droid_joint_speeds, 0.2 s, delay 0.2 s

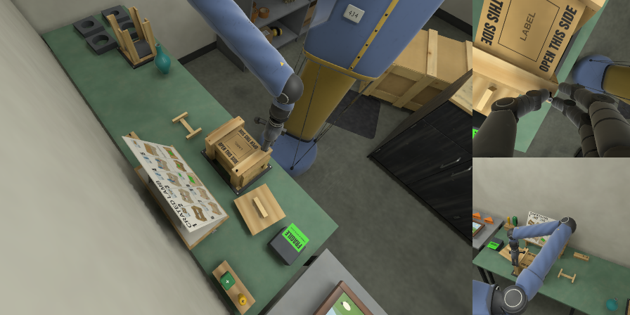R joints 102 33 -119 121 -65 -2 -5, 610 -130 216, -2 1 -100, -100 0 2, 9, tips 0 -15 176, 15 22 178, -15 11 177. Torso joints 866. Base. Camera 1121 -84 1059, -40 -15 -90, -47 88 6

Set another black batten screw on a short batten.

[-0.03, -0.01, -0.02, -0.02, 0.02, -0.03, -0.01, 0.96, 0.000, 0.000, 0.000, 0.000, 0.000, 0.000, 0.000, 0.000, 0.000, -0.001, 0.000, 0.000, 0.00]
